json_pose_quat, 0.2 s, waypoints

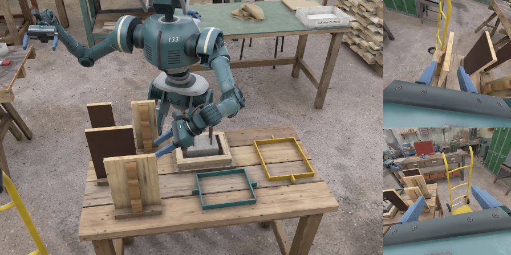R 372 -470 429, 84 45 -28, 50 -86 10, 110. L 659 245 312, 42 -72 -55, -86 -50 0, 50. Base. Camera 1391 666 1063, -72 -30 -62, -38 93 -1
{"right": {"position": [0.372, -0.470, 0.429], "rotation": [0.116, -0.766, -0.236, -0.587], "gripper": 0.110}, "left": {"position": [0.659, 0.245, 0.312], "rotation": [0.236, 0.763, -0.439, 0.411], "gripper": 0.050}, "base": [0.000, 0.000, 0.000]}

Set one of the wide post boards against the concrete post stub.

{"left": {"position": [0.670, 0.234, 0.299], "rotation": [0.232, 0.766, -0.437, 0.410]}}
